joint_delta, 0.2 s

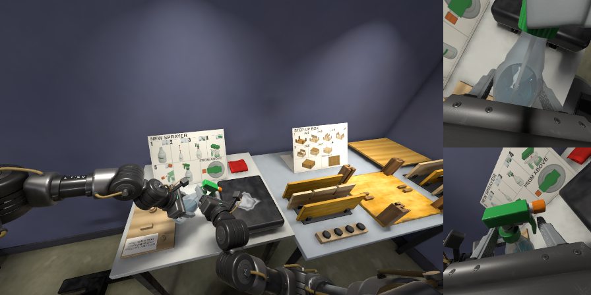R joints 14 6 -61 126 67 -48 -162, 516 -45 1012, 94 23 -25, 0 -73 -68, 74. L joints 87 25 -107 108 -42 -18 -96, 521 32 939, 25 -48 -84, -97 -20 -17, 76. Torso joints 793. Base. Camera 137 -20 1505, 79 -18 -59, -23 -97 0

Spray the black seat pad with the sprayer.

R507504500492491493518500 L501501500502499500501492 B500500500
